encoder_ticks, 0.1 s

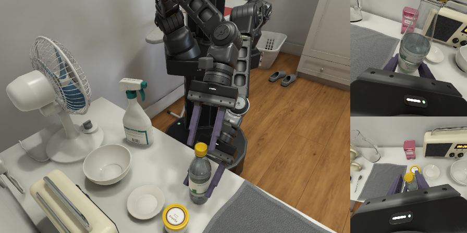R joints -12 46 5 71 108 -50 77, 771 -170 1025, 63 -32 -71, -45 -90 1, 42. L joints -34 83 -33 55 110 20 74, 782 -177 861, 66 -54 -53, -63 -77 0, 57. Torso joints 555. Camera 1159 -246 1437, -77 3 -64, 8 100 -4
1913,2576,2104,2857,3279,1484,2924,42,1658,2990,1678,2673,3303,2280,2890,57,555

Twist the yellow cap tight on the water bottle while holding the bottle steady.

2044,2494,2191,2960,3322,1668,2671,41,1657,2989,1678,2674,3299,2280,2894,52,555
